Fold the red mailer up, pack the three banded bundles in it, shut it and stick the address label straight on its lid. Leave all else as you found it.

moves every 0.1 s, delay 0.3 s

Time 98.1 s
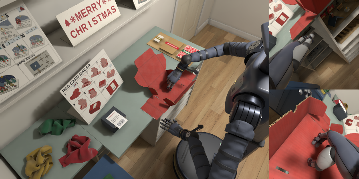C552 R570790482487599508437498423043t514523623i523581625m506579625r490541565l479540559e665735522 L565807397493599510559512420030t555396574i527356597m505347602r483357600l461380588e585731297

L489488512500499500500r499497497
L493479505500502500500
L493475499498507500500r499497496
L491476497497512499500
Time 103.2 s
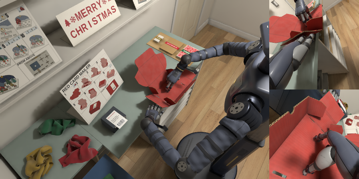C552 R570790482487599508437498423096t515490624i524602626m506605626r490540566l479539560e664735522 L534790408506599516470517406030t555396574i527357596m504346601r482355597l461379588e557723316

R503490499501502498500 L546497480495485501500
R504482500501504498500 L544497488496487500500l499498497
R504472503500509498500 L544496504496489499500e516510492
R505464506500514498500 L544495520496490500500
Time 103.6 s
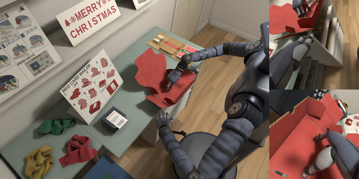C552 R570789482488599508436498423096t515487623i523602626m506606625r490540566l479539560e664735522 L552792396501600510493510401029t555396574i527357596m504347602r482355597l461379588e565714300

R505461508500518498500 L543495530496489500500
R505464509500519497500 L542494533497489500500
R505473510500518497500 L541495534498490500500
R505484510500517498500 L540497535499492501500
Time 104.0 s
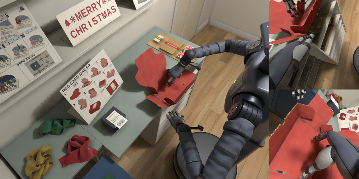C552 R573776484492599510425501434096t515487623i523602626m506606625r490540566l479539560e666731524 L571790400500600504510504401030t555396574i527357596m504347602r482355597l460379588e572717296

R506493510500517498500 L538499537500493501500
R506497511500517497500 L536500539502493501500
R506498511500517497500 L534502541503494501500
R505498511500517498500 L532503540504495501500
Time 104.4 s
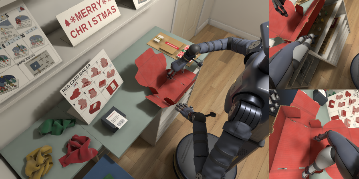C552 R575766488498599511410503457096t515487623i523602626m506606625r490540566l479539560e668728527 L589789414500600502524502403030t555396574i527357596m504347602r482355597l460379588e582741308

R505499511500517498500 L521501527503496501500e521519527
R506499510500516497500 L508500510
R506498510500516497500
R505498510500517498500
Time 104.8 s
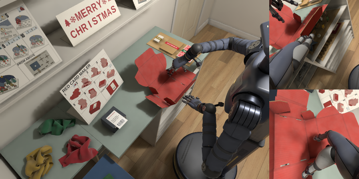C552 R578765493505599510402507481096t515487623i523602626m506606625r490540566l479539560e670728527 L603789431499600506533506406030t556396574i527357596m504347602r482355597l460379588e597758326

R505499510500517498500
R506499511500517497500 L501500500
R506498512500517497500
R505498511500516498500
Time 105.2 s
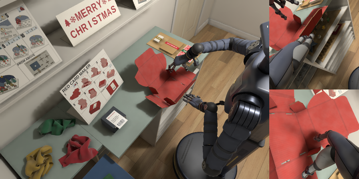C552 R580764497511599508401510507096t515487623i523602626m506606625r490540566l479539560e671729526 L603789432498600507533507406030t555396574i527357596m504347602r482355597l460379588e599760328

R504499507500511499500
R502500502
Ll500501501
Ll500498497
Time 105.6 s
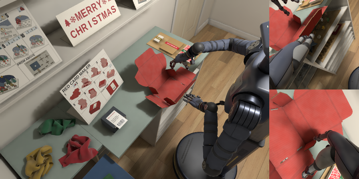C552 R583764502515599504406513530096t515487623i523602626m506606625r490540566l479539560e670730526 L604789432498600507533507406030t555396574i527357596m504347602r482355597l460379588e599760328

hold
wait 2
R501499499 L500500498
hold
hold
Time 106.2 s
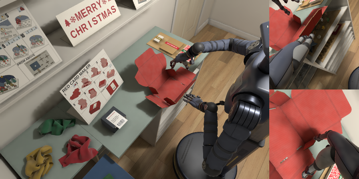C552 R583764502516599504406514532096t515487623i523602626m506606625r490540566l479539560e670730526 L604789432498600507533507406030t555396574i527357596m504347602r482355597l461379588e599760328

hold
R500508506500499499500
R500516510
R500519508
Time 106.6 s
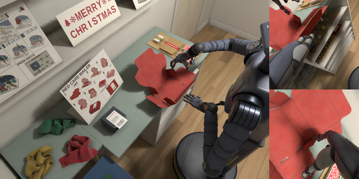C552 R584763502516599504406514532096t515487623i523602626m506606625r490540566l479539560e671730526 L604789432498600507533507406030t555396574i527357596m504347602r482355597l461379588e599760328

R500516502500501500500
R502513497500502498500
R503510492499504497500
R504506488498506497500i500505498
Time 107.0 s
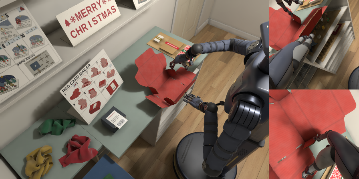C552 R584770505517599504406515531096t515487623i523602626m506606625r490540566l479539560e673730525 L604789432498600507533507406030t555396574i527357596m504347602r482355597l461379588e599760328

R505503485498507496500i500505498
R506503483498507495500i500506498m502500500
R506504483498508495500m503500500
R506505484498507495500i499505498
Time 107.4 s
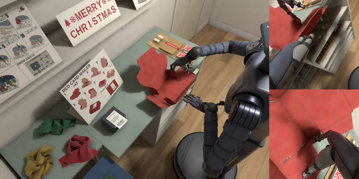C552 R585773501520598501409518537096t515487623i524603625m505606625r490540566l479539560e672733524 L604789432498600507533507406030t555396574i527357596m504347602r482355597l461379588e599760328

R505505485498506495500 Ll500501501
R503506488497505495500m504499500 Ll499498497
R502507490497505495500i498500500 L499499502
R502507492498505495500i497500500 L495498508499500500500
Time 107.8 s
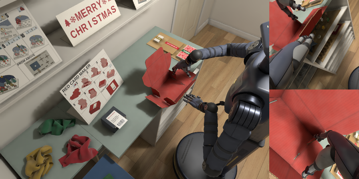C552 R588774494526597496415524547096t516487623i525609623m505606625r490540566l479539560e668737521 L604789432498600507533507406030t555396574i527357596m504347602r482355597l461379588e599760328

R502508492499504496500i497499500 L489496515498499499500
R502510494504502500500m504502499 L486495519498499499500
R502511496509501504500i496497501 L486496518498500499500
R502510496512501507500i497496501m504502499 L492497511r500499499
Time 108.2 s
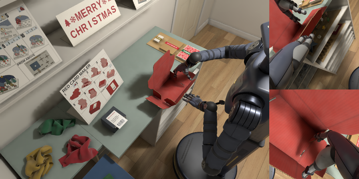C552 R589776490530595492420530553096t515487623i525609623m505605626r490540566l479539560e664740518 L602789434498600506533506406030t555396574i527357596m504347602r482355598l460379588e599760330

R502510495513500508500i496495502m504502500 Lr500499498
R502510495514500507500i496495502e502504496 Lr500498498
R502511495514500507500t500501500i496495502 L499500497
R502512496513501507500i496494502 L495498479498503500500r500498497
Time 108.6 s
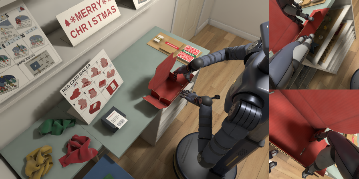C552 R589780489522597504420515558096t515487623i525609623m506606625r490540566l479539560e665742516 L598787440499600503534503406030t555396574i527357596m504347602r482356599l460379588e595762338

R502511496513501507500t501503501i496494502 L489497459497506499500r500501500
R502508496t501504502m505498501 L478499453499509499500
R501505497503499500500i495494502m505497501 L468503457501510500500r500500501
Ri495493502m505496501 L462506460501510500500
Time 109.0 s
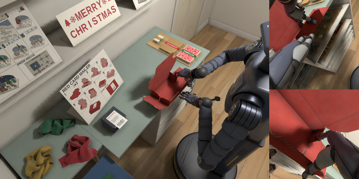C552 R589783488510597523420494560096t515486622i525608624m505609625r490540566l479539560e667745513 L597787434499600502531502405030t555396574i527357596m504347602r482355597l460379588e594761335

L460506462501509500500
R501503500m506496500 L460505462502509500500l500501501
R501503500500500498500i495494502 L461506461502510500500r500499499l500498497
Rm507497500 L461506461502510500500r500499498
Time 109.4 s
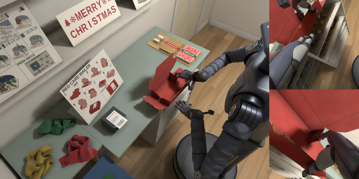C552 R589784488507596529421488560096t515489623i525607624m505608625r490540566l479539560e667746512 L583788415499600503517503401030t555396574i527357596m504347602r482354597l460379588e582744312

Ri494493502 L461506465502510499500
Rt500499500 L459505479503510499500
Rm507497501 L457505495504511499500r500499498
L456505512506514499500
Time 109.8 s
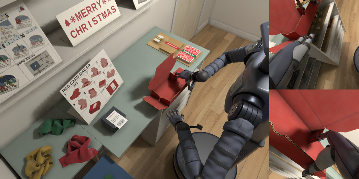C552 R589784488507595529421488560096t515489623i525606624m505607625r490540566l479539560e667746512 L566791398500600506502506400030t555396574i527357596m504347602r482355597l461380589e573720298

L455505524507516498500
Rm508496500 L454505530507516498500r500498497
Ri493493502 L456502531507516499500
Rt500502501 L469489529503515500500
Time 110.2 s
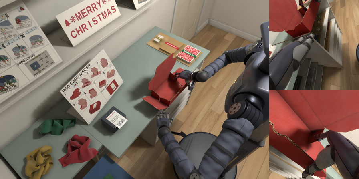C552 R589784488507596529421488560096t515487623i525606624m505607625r490540566l479539560e667746512 L547793398503599513483513402030t555396574i527357596m504347602r483357600l461379588e566715300

L485473527498513502500
L499464525494510504500
Rm509498500 L508462524491508505500
Rt500501500 L512465524490506505500
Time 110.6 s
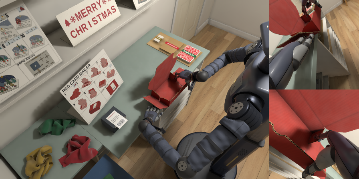C552 R589784488507596529421488560096t515487623i525606624m505606625r490540566l479539560e667746512 L531790411508598518462520410029t555396574i527357597m504347602r483358601l461379588e558727318

L512471523490504505500m500498498
Ri492494501 L509483515493502504500e488490514
Lm500497497
hold
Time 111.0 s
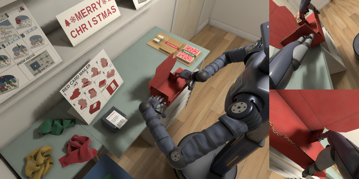C552 R589784488507596529421488560096t515489623i525605624m506606625r490540566l479539560e667746512 L534775421502600504451505413029t555396574i527357597m504348604r483358601l461379588e550723327

Rt499500500m510498500
Rm510499500 L500500501l500501501
Ri492496501 Lm500499498r500499499l499498497
Rt501500500m510500500 Lt509506503i500504505m500501500
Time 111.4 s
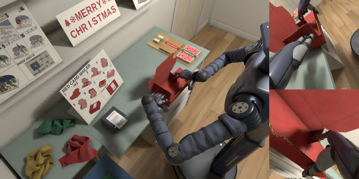C552 R589784488507596529421488560096t515489623i524604625m505605625r490540566l479539560e667746512 L536772423499600500450499413029t555396574i527357597m504348604r483358601l461379588e547720330

Rt501500500i491497501 Lt522529518i499513513m501510508r500518513l500502501
Lt517559537i498527523m502526517r503567518l505535516
Lt486584546i498529521m502533517r506597488l514572501
Rm511498499 Lt447588534m502529512r506580453l517575471
Lt447562517i499514507m501518506r504538448l508547457
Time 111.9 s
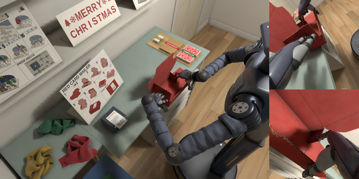C552 R589784488507596529421488560096t515488623i524605625m506606626r490540566l479539560e667746512 L536772423500600500450500413032t564403579i526361602m504351606r483360604l461380589e547720330

Lt461534501m500515503l506512467
Lt484514497m500512501
Rt500501500i490496501 Lt492506498m500509500r500500497l502499496
Rt500503500 Lt496503499i500501500
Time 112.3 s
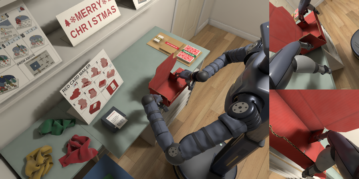C552 R589784488507596529421488560096t516488623i524605624m506606625r490540566l479539560e667746512 L536772424500600500450500413095t533498626i524390623m506387624r489460575l475461573e547720330

Rt500504500 Lm500501500
Lm500498500
Rm512499500 Lm500497500
Lm500496500
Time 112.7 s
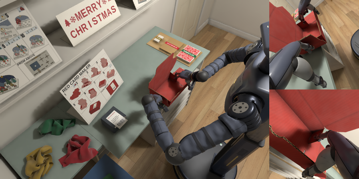C552 R589784488507596528421488560096t516489623i524606624m506606625r490540566l479539560e667746512 L536772423500600500450500413096t516512623i524394624m506399626r490459566l479461560e547720330

Rm512498500 Lm500496500
hold
Lm500497499
hold
Lm500498499
Ri489494501m512497499
hold
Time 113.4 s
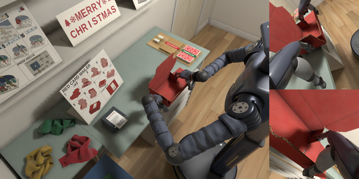C552 R589784488507596528421488560096t515491623i524606624m506607625r490540566l479539560e667746512 L536772423500600500450500413096t515512623i524394624m506394625r490459566l479461560e547720330

hold
Rm512497500
hold
hold
Rm513497500
hold
hold
Ri489493501 Lm500500501
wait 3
Ri488493501
hold
Lm500500499
hold
Rm513497499 Lt500499500i500501500m500501499
L500495505500503500500t500491502i500514502m500509500
Ri488492501 L499486512500508499500t500487501i500516501m500512500
L499481517500511499500t500486501i500515501m500512500
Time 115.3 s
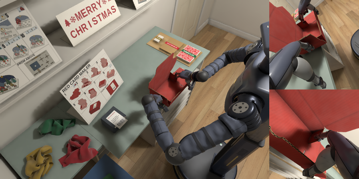C552 R589784488507596528421488560096t515491623i524606624m506606625r490540566l479539560e667746512 L536772423500600500450500413096t515513623i524394624m506394625r490459566l479461560e547720330

Ri488491502 L500482519500511500500t500490500i500511500m500512500
Ri488490502m514498500 L503486518500508500500i500512500m500512500
Ri488489502 L508491517500504500500t500497498i500511500m500512500
Ri488488502 L512496517t500490500i500505500m500512500
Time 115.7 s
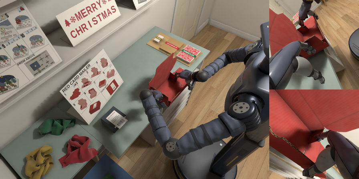C552 R589784488507596528421488560096t515491623i524606624m506606625r490540566l479539560e667746512 L536766429500600500440501420075t515499626i524411625m506407625r490459566l479461560e545719336

Ri488488502 L513498517t500488500i500504500m500505500
Ri488487502 L513500517t500488500m500504500
Ri488486502 L514501517t500496500i500505500m500503500l500500499
Rm514498499 L514503516t501482497i499512498m500510497r500500498l500500498
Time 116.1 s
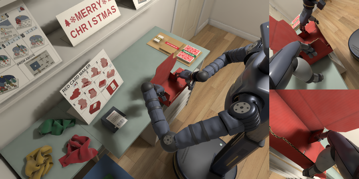C552 R589784488507596528421488560096t516491623i524606624m506606626r490540566l479539560e667746512 L540763436500600500436500423053t515491625i524422626m506423625r490459566l479461560e543719344

L514504516t503469491i498517496m499515495r500500497l500500497
L513506515t500501500i500497500m500495501r500500501l500500501
L511508513t499512502m500488503
L509509511m501482505r500500502l500500502
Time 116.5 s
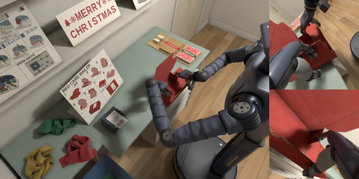C552 R589784488506596528421487560096t516491623i524605624m506605626r490540566l479539560e667746512 L545764443500600500436500423030t515476624i523431625m506432623r490459565l479461559e543721349

Rm515499498 L508510510m501486503
Rm515500498 L506511508m501490501
Ri487486502 L505511506m500492501
Rm515500499 L503511503i500498500
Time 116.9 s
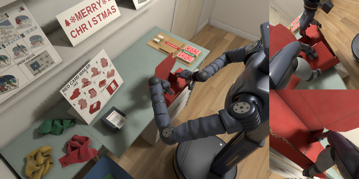C552 R589784488506596528421487560096t516491623i524605624m506605626r490540566l479539560e667746512 L550767448500600500436500423040t515481624i524426625m506426625r490460566l478461560e543723354

L502512502499501501500e501501503
Rm515500499 L501514502498501501500m500496501e501500504
L500517501497500502500
L501520500494500505500i500500501m500498501
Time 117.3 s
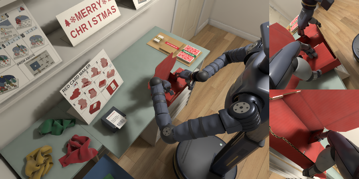C552 R589784488506596528421487560096t516491623i524605624m506606625r490540566l479539560e667746512 L552771450500600500436500423044t515482624i524425625m506422625r490460566l478461560e544725356

L500521500490500509500m500500501
L500519501487500511500m500505500
L500516501486500511500i500501500m500505499
Rm516500498 L500511500490500509500m500504499
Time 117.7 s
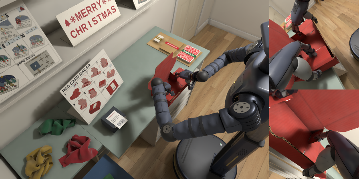C552 R589784488506596528421487560096t516491623i524605624m506606625r490540566l479539560e667746512 L552778451495600494435492424045t515482624i524424625m506419626r490460566l478461560e545725359

Lm500503499
L499501499499500501500
Lm500502500
Li500501499
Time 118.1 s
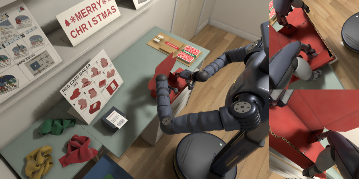C552 R589784488506596528421487560096t516491623i524605624m506606625r490540566l479539560e667746512 L552783451481596478438471427043t515482624i524425626m506424625r490460566l478461560e545724367

Rm516501499 Lm500502500
Ri486486502
hold
Li500500501
Lm500502500
hold
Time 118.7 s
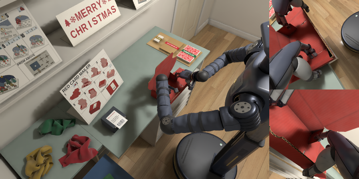C552 R589784488506596528421487560096t516491623i524605624m506607626r490540566l479539560e667746512 L552783451481596478438471427042t515482624i524425625m506424625r490460566l478461560e545724367

hold
Rm516499498 L499501500
Li500499499
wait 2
Lm500502499
hold
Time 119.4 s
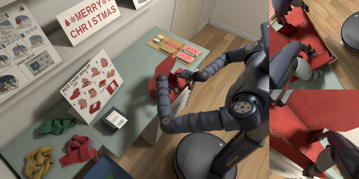C552 R589784488506596528421487560096t516491623i524605624m506606625r490540566l479539560e667746512 L552783451481596478438471427042t515482624i524425625m506425626r490460566l478461560e545724367

hold
R500501500499499496500 L497502501498500502500t500495500i500504501m500501500
R499499501498499496500m517500498 L495504502496500503500m499500500
R498497502498500496500i485486502 L495505502496500503500
R498496502499500496500 L496505502496500503500t500493499i500503499m500504499
Rm516502498 L497503501t502477494i499512497m500512497r500500498l501500498
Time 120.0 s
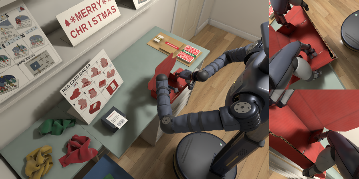C552 R589784487507596527421489560096t516491623i524605624m506605625r490540566l479539560e667746512 L551784451479595476439468428040t515481624i524426625m507425625r490460566l478461560e545724368

L498502500499500502500t504462485i498520494m500519493r500500497
Rm516503498 L499501499t504460483i497521494m499519493l501500497
R500500500500499498500m516503498 Lt503466484i498518494m499516494r500500497
L501500501t502471486i498514495r500500497l501500497
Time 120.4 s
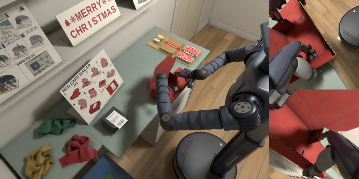C552 R589782488509596525421492561096t516491623i524604625m507605625r490540566l479539560e666745512 L549785451476593472440463429025t516472623i524432624m506431624r490460565l479461559e545723371

Rm516503498 L500500501t502470485i499515495m500512496
R499501498 L499500500t503468483i498516494m500514495r500500497l500500498
Rm516504497 Lt503467483i498517494m500515494l500500498
L499501499t502466482m499516493r500499497l500500498
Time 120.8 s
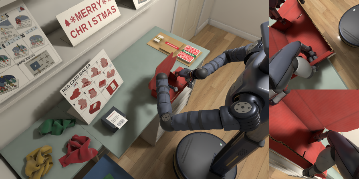C552 R589782488509597524421492561096t516492623i524605625m507605626r490540566l479539560e667745513 L549785450475593472440462429006t517462621i522441623m505441621r490460562l479461556e545723371

Rm515504497 Ll500499498
L499501499499500500500
Lm501516492r500499498l500499499
Ri484486501 L498501499
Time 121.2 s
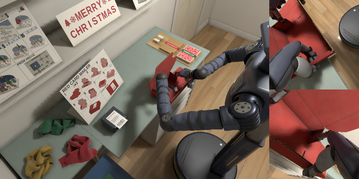C552 R589782488509597524421493561096t516491623i524605625m507605626r490540566l479539560e667745512 L549785450476593472440463429006t516462622i523442624m505441622r490459559l479461553e544723370

Rm515505497
L498501499m504517491r499499499l500499499
L498500499500500500500
L498500498502500499500t502466482m504518490
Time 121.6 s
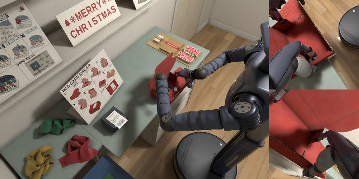C552 R589782488510597524421493561096t516492623i524605624m507605626r490540566l479539560e666745512 L549785450476593472439464429006t515463622i522443624m501442622r490458557l478459552e544723370

L499500498503499497500
L499499498504499496500
L499499499505500495500
L499498500506500495500t501467483
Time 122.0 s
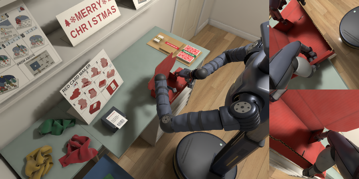C552 R589782488509597524421493561096t516491623i524605624m507606626r490540566l479539560e666745512 L548785450478594475438467429005t516462622i523442624m504442622r490458556l478458551e544723369

Rm514505497 L499498500506499495500
L500498500506499495500t501468483m503518489
L500498500506500496500
L500498500504500497500
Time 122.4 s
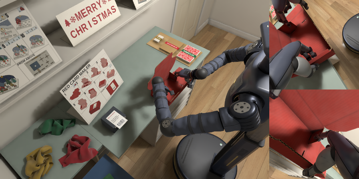C552 R589782488509597524421493561096t516491623i524605624m507606625r490540566l479539560e666745513 L548784449486597483436478426004t515461622i522442624m502442622r490458556l478458551e545725365

Lt500470483i498517492m501518488
hold
hold
hold
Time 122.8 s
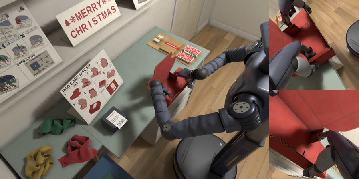C552 R589782488509597524421493561096t515491623i524605624m507607625r490540566l479539560e666745513 L548784449491599490436486425003t515461622i523442624m504443622r490457556l478458551e545726361

L500501500
Rm514504497 L499505499501500499500t498475488i497513495m499515491r500499500
L499510499502500498500t497479491i497511496m499513492
Ri484485502 L498512499502500498500t496482493i498509497m499512493
L498515498t496484493i499507497m499510494
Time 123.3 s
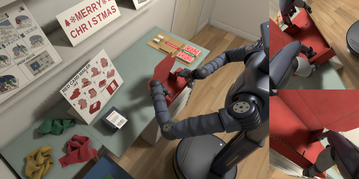C552 R589782488509597524421493561096t515491623i524605624m507607625r490540566l479539560e667745513 L548784450491599490436487425003t516461622i524442624m506443622r490457556l478458551e545726361

Rt500498501 L498518498t503480492i499507497m499504500
Rt500497501 L497520497t503481492i499506498
L497520497i499505498m499502501
Rt500499500 L498518497497500499500t502481493i499504498
